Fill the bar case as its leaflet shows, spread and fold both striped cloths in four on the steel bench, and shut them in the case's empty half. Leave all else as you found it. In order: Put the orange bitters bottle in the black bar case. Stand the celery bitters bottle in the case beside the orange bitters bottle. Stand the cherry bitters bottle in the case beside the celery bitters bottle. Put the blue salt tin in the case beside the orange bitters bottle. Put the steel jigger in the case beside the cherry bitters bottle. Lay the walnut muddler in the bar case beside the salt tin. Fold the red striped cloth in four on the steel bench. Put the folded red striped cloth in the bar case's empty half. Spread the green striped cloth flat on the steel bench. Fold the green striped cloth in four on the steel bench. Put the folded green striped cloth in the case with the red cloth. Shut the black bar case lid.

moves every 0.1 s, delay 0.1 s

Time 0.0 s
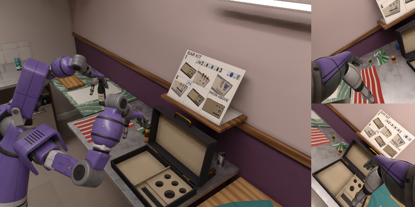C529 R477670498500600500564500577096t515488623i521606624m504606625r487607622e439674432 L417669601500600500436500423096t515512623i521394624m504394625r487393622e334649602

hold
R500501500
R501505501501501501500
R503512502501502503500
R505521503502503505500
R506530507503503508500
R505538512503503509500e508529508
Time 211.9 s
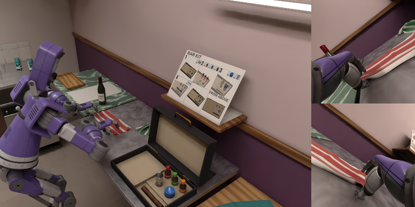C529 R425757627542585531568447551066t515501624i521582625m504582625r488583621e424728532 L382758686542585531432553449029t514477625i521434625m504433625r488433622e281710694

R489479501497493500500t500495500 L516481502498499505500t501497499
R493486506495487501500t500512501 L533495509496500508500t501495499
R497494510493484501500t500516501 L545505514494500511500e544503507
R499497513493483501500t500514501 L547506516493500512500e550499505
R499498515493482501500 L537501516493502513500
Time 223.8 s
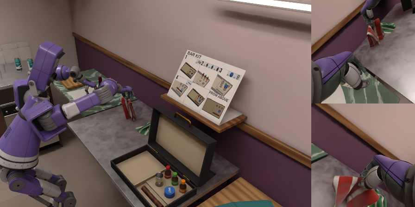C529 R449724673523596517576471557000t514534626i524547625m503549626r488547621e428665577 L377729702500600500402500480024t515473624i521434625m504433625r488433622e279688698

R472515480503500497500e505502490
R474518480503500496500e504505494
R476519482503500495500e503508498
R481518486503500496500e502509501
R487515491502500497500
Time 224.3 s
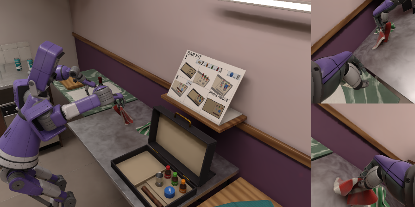C529 R436733663530592523574462556000t514534626i524547625m503549627r488547621e430668574 L377730702500600500402500480024t515473624i521434625m504433625r488433622e279688698

R493507495
hold
hold
hold
hold
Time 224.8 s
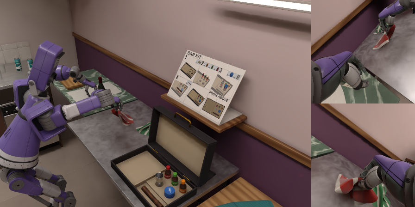C529 R434735661532591524573460555000t514534626i524547625m503549627r488547621e430669574 L377729702500600500402500480024t515473624i521434625m504433625r488433622e279688697

R495508497501501498500
R489517492502501497500
R482528487503500495500
R478533484505500494500e498526513
R476538483505500493500e497530515
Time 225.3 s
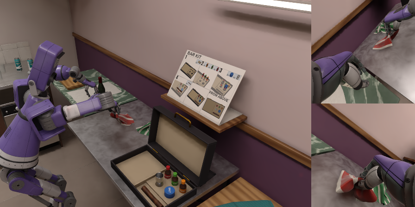C529 R427745657538588528571452552000t514534626i524547625m503549627r488547621e430677577 L377730702500600500402500480024t515473624i521434625m504433625r488433622e279688698

R478535484504500493500e495533515
R477534484504500494500e496542509
R478530484504500495500e496543505
R482522486503500497500e496537500
R487512490502500498500e498527496
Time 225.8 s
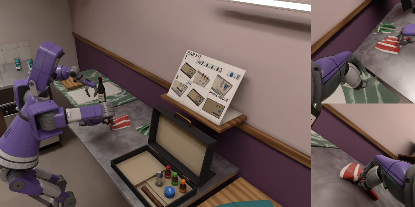C529 R417761649546581535565442549000t514534626i524547625m503549626r488547621e428696581 L377730702500600500402500480024t515473624i521434625m504433625r488433622e279689698

R493505495e499515496
hold
R500503499499500500500
hold
hold
hold
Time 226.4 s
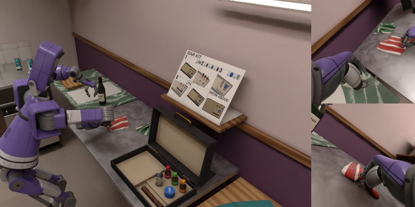C529 R415761647548580536565441548000t514535625i524547625m503549626r488547621e428700580 L377729702500600500402500480024t515473624i521434625m504433625r488433622e279688698

hold
hold
hold
hold
R500500500500500500500
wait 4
Rt503522492i497492497m502496497r499504501
Rt502503497i498508501m500512500r499515502
Rt501482500i500526502m500525500r498530501
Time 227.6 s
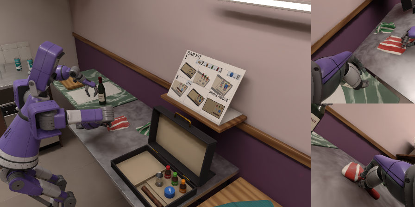C529 R415761647547580536565441548000t514535625i523548625m504552626r487552622e428700580 L377729702500600500402500480024t515473624i521434625m504433625r488433622e279688698

Rt501477499i499530501m500526500r499530499
Rt500477500i499528498m501517499r501520498
Rt500478500i498515498m501511499
Rt500478500i499506499
Rt500477500
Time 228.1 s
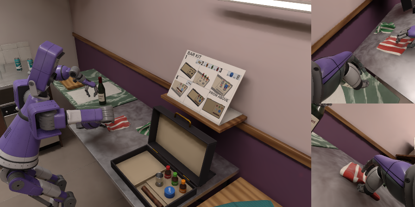C529 R415760648548580536565440547043t515523623i521582625m504580625r487581621e428699580 L377729702500600500402500480024t515473624i521434625m504433625r488433622e279688698

Rt500476500
Rt500476500
R497502498t500476500
R494498495498500501500t500476500
R492490493
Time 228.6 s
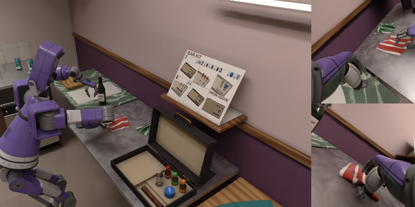C529 R414759647547581536565441547053t516513623i521582625m504581625r487581621e428699580 L377730702500600500402500480024t515473624i521434625m504433625r488433622e279688698

R491480492498500501500t499481499
R495480495497501504500t499490499e504485496
R501486499493502509500t499508501e506483492
R506494502491503513500t500515502e507486488
R508496504491503514500t500515502e506487488
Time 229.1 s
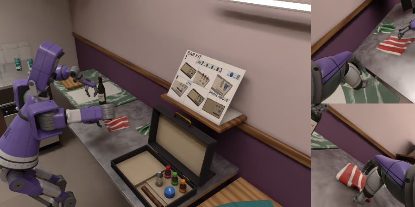C529 R413752645538589527573454551063t515503624i521582625m504581625r487581621e431692576 L377729702500600500402500480024t515473624i521434625m504433625r488433622e279688698

R510497505490503515500e506487488
R511498506490502515500t500504500e504489490
R512500506490503515500e504491491
R512499506491503514500e502492494
R510499506492502513500
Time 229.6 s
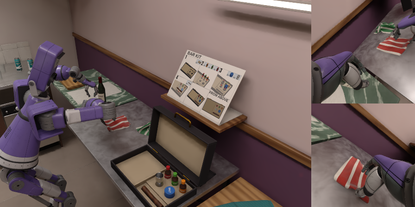C529 R417752647514599508584484552054t515512624i521582625m504581625r487581621e433687572 L377729702500600500402500480024t515473624i521434625m504433625r488433622e279688698

R508499505494502510500
R505500502496501506500
hold
hold
hold
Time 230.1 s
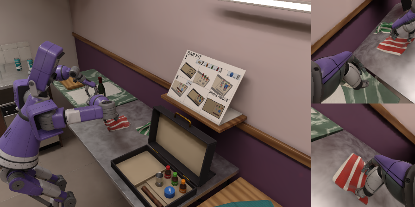C529 R419752648504600502586496551054t515512624i521582625m504581625r487581621e433686571 L377729702500600500402500480024t515473624i521434625m504433625r488433622e279688698

Re501510497
Re501527494
R500501500e499539493
Re496541494
Re494541494
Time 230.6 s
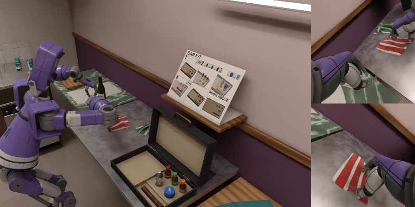C529 R419752648504600502586496552054t515512624i521582625m504581625r487581621e433700568 L377729702500600500402500480024t515473624i521434625m504433625r488433622e279688698

Re491542495
Re488540497
Re485540498
Re482539499
Re480538501
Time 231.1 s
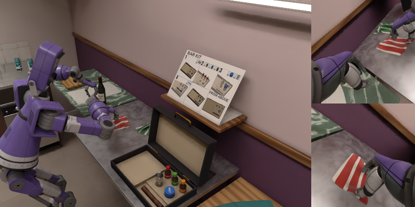C529 R419752648504600502586496552054t515512624i521582625m504581625r487581621e426721567 L377729702500600500402500480024t515473624i521434625m504433625r488433622e279688698

Re484528502
R500501500
hold
hold
hold
R499508503501501500500
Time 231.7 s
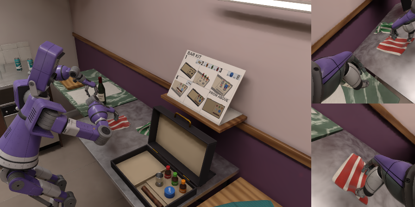C529 R419752648504600502586495551054t515512624i521582625m504581625r487581621e422728567 L377729702500600500402500480024t515473624i521434625m504433625r488433622e279689698

R499516505
R500524504
R500527502
R500521500
R500511500
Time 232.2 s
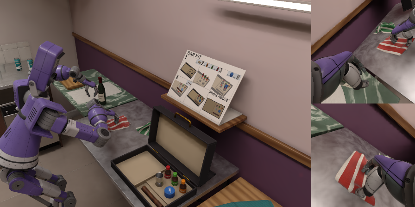C529 R419762650504600502586495551054t515512624i521582625m504581625r487581621e419732566 L377729702500600500402500480024t515473624i521434625m504433625r488433622e279689698

hold
R500503500
hold
Ri500499500
Rt501503500i500497500m500497500r500497500
Rt501505500i500495500m500495500r500495500
R500503500500500501500i500495500m500495500
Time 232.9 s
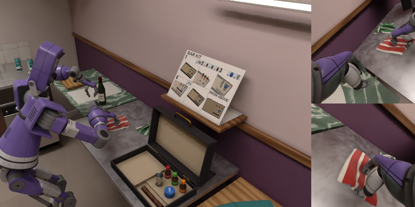C529 R419763650504600503586495551051t515513624i521579625m504579625r487579621e419732566 L377729702500600500402500480024t515473624i521434625m504433625r488433622e279689698

Rt500505500i500495500m500495500r500495500
Rt500504500i500495500m500495500r500495500
Rt500504500i500495500m500495500r500495500
Rt500504500i500495500m500495500r500495500
Rt501504500i500495500m500495500r500495500
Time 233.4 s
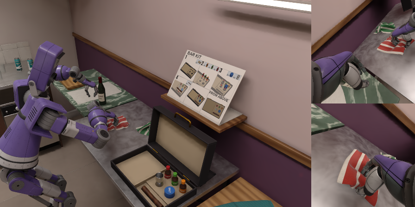C529 R419763650503600503586496551040t514518624i521573625m504572625r487571621e419732566 L377729702500600500402500480024t515473624i521434625m504433625r488433622e279689698

Rt501504500i500495500m500495500r500495500
Rt500504500i500495500m500495500r500495500
Rt500504500i500495500m500495500r500495500
Rt500504500i500495500m500495500r500495500
Rt500505500i500495500m500495500r500495500
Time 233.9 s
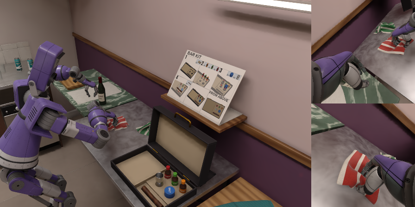C529 R419763650504600503586495551028t515522624i521566625m504565625r487564621e419732565 L377729702500600500402500480024t515473624i521434625m504433625r488433622e279689698

Rt500505500i500495500m500495500r500495500
Rt500505500i500495500m500495500r500495500
Rt500506500i500494500m500495500r500495500
Rt500506500i500494500m500495500r500495500
Rt500506500i500494500m500495500r500495500
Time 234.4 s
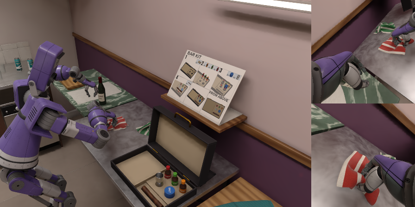C529 R419763650504600503586495551017t515527625i521560626m504558626r487556622e419732565 L377729702500600500402500480024t515473624i521434625m504433625r488433622e279689698

Rt500507500i500493500m500494500r500495500
Rt500503499i500497499m500494499r500494500
Rm500493499r500494500
Rm500493499r500495499
R500503499t500506499i500497499m500499499r501498499
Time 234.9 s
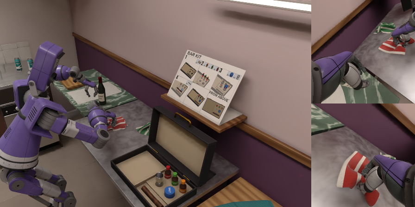C529 R419763650504600503586495551013t515527625i521557626m504552626r487549622e419732566 L377729702500600500402500480024t515473624i521434625m504433625r488433622e279689698

R500497499t501514497i500493498m501498498
R500488499t502522494i499489496m501496497
R500478500t502525492i499488495m501494497
R500473500i499489496
R500475500e505487507
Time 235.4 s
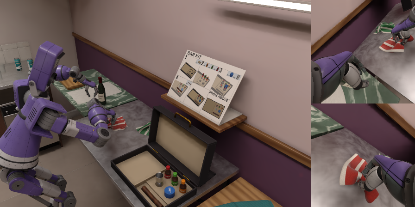C529 R419755650503600503586496551003t516534624i521554625m505552625r488549622e421730567 L377729702500600500402500480024t515473624i521434625m504433625r488433622e279689698

R500481500t502520493m500494498r500498500
R500490500499500500500i499488495m500493497
Rt502521492i499487495
hold
Rm500493497
Rt502522492
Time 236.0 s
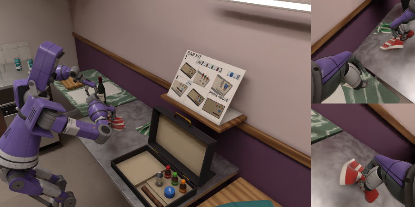C529 R419750650503600502586496551003t515534624i520553625m504551625r488548622e422727569 L377729702500600500402500480024t515473624i521434625m504433625r488433622e279688698

R500497499
R502488499i499487495
R504475498m501493497
R507460496
R512451493t502523492i500486495e516469503
R520452487501499502500e523460489
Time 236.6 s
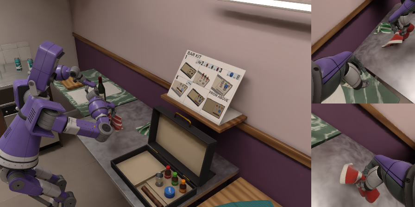C529 R421738648503600502586496551003t515534624i519553626m504551626r488548622e425719571 L377729702500600500402500480024t515473624i521434625m504433625r488433622e279688698

R529460480503499505500m500492496e522468473
R538477471506499510500t502524491i500486494e516488456
R544493465508498513500
R546502463508497513500i499486494
R546502462508497512500
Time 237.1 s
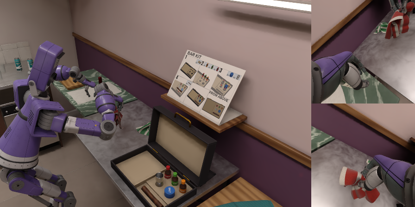C529 R439724636489599511585504553003t516533625i523552626m503551626r488548622e433713549 L377730702500600500402500480024t515473624i521434625m504433625r488433622e279688698

R543502458508498513500
R538499455508498511500
R533495452506497504500
R527491451503496497500e492489453
R520488450501496493500
